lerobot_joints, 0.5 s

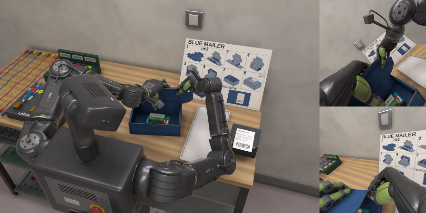R joints 54 28 -23 90 66 -78 44, 587 -111 1026, -8 71 -70, 100 8 -4, 0, tips 12 33 125, 20 43 121, 5 50 123, -12 54 123, -28 53 110. L joints 104 15 -94 115 39 -85 94, 491 -61 1052, 43 -9 -90, -88 19 -43, 96, tips 15 5 125, 20 -108 123, 4 -106 126, -13 -99 121, -27 -99 105. Torso joints 376. Base. Camera -419 -379 1868, 70 25 -67, 31 -95 -3
{"right_j1.pos": 53.7, "right_j2.pos": 27.6, "right_j3.pos": -22.8, "right_j4.pos": 90.2, "right_j5.pos": 65.6, "right_j6.pos": -77.7, "right_j7.pos": 43.9, "right_grip.pos": 0, "right_thumb_x.pos": 12.1, "right_thumb_y.pos": 32.5, "right_thumb_z.pos": 124.5, "right_index_x.pos": 19.9, "right_index_y.pos": 43.5, "right_index_z.pos": 121.4, "right_middle_x.pos": 4.8, "right_middle_y.pos": 50.1, "right_middle_z.pos": 122.8, "right_ring_x.pos": -12.5, "right_ring_y.pos": 53.7, "right_ring_z.pos": 122.7, "right_little_x.pos": -27.8, "right_little_y.pos": 53.2, "right_little_z.pos": 109.6, "left_j1.pos": 104.5, "left_j2.pos": 15.0, "left_j3.pos": -94.1, "left_j4.pos": 115.1, "left_j5.pos": 39.3, "left_j6.pos": -84.6, "left_j7.pos": 93.8, "left_grip.pos": 100, "left_thumb_x.pos": 14.9, "left_thumb_y.pos": 5.0, "left_thumb_z.pos": 124.7, "left_index_x.pos": 20.4, "left_index_y.pos": -108.2, "left_index_z.pos": 123.2, "left_middle_x.pos": 3.8, "left_middle_y.pos": -106.1, "left_middle_z.pos": 126.1, "left_ring_x.pos": -12.5, "left_ring_y.pos": -99.2, "left_ring_z.pos": 121.3, "left_little_x.pos": -27.2, "left_little_y.pos": -98.7, "left_little_z.pos": 104.8, "t1.pos": 375.9, "forward.pos": 0.0, "left.pos": 0.0, "turn_left.pos": 0.0}

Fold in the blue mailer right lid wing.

{"right_j1.pos": 54.8, "right_j2.pos": 27.5, "right_j3.pos": -22.9, "right_j4.pos": 89.1, "right_j5.pos": 65.8, "right_j6.pos": -78.6, "right_j7.pos": 44.4, "right_grip.pos": 0, "right_thumb_x.pos": 20.2, "right_thumb_y.pos": 63.7, "right_thumb_z.pos": 111.5, "right_index_x.pos": 19.8, "right_index_y.pos": 39.9, "right_index_z.pos": 119.6, "right_middle_x.pos": 4.8, "right_middle_y.pos": 47.9, "right_middle_z.pos": 121.7, "right_ring_x.pos": -11.6, "right_ring_y.pos": 47.1, "right_ring_z.pos": 119.5, "right_little_x.pos": -26.9, "right_little_y.pos": 49.6, "right_little_z.pos": 108.3, "left_j1.pos": 101.3, "left_j2.pos": 22.6, "left_j3.pos": -94.0, "left_j4.pos": 120.1, "left_j5.pos": 51.0, "left_j6.pos": -81.0, "left_j7.pos": 87.6, "left_grip.pos": 96, "left_thumb_x.pos": 15.0, "left_thumb_y.pos": 8.2, "left_thumb_z.pos": 124.7, "left_index_x.pos": 21.4, "left_index_y.pos": -94.8, "left_index_z.pos": 127.6, "left_middle_x.pos": 4.8, "left_middle_y.pos": -103.3, "left_middle_z.pos": 125.4, "left_ring_x.pos": -12.6, "left_ring_y.pos": -103.6, "left_ring_z.pos": 121.9, "left_little_x.pos": -27.2, "left_little_y.pos": -99.5, "left_little_z.pos": 104.4, "t1.pos": 376.4, "forward.pos": -0.1, "left.pos": -0.1, "turn_left.pos": 0.0}
